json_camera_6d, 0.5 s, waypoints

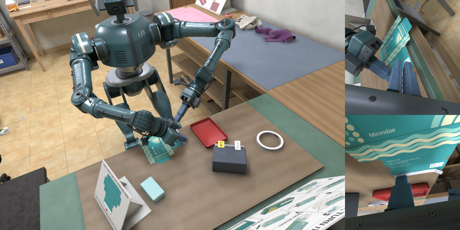R 43 93 898, 67 35 65, -43 -54 73, 0. L 22 14 939, -52 85 -7, 29 25 92, 4. Base. Camera 693, -9 -74 -66
{"right": {"position": [0.043, 0.093, 0.898], "rotation": [-0.603, 0.769, 0.214, -0.429, -0.538, 0.726], "gripper": 0.000}, "left": {"position": [0.022, 0.014, 0.939], "rotation": [-0.803, -0.463, 0.376, 0.289, 0.250, 0.924], "gripper": 0.004}, "base": [0.000, 0.000, 0.000]}

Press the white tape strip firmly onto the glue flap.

{"right": {"position": [0.044, 0.102, 0.907], "rotation": [-0.616, 0.760, 0.208, -0.431, -0.546, 0.719], "gripper": 0.000}, "left": {"position": [0.029, 0.024, 0.926], "rotation": [-0.263, -0.337, 0.904, 0.755, 0.511, 0.411], "gripper": 0.007}, "base": [0.000, 0.000, 0.000]}
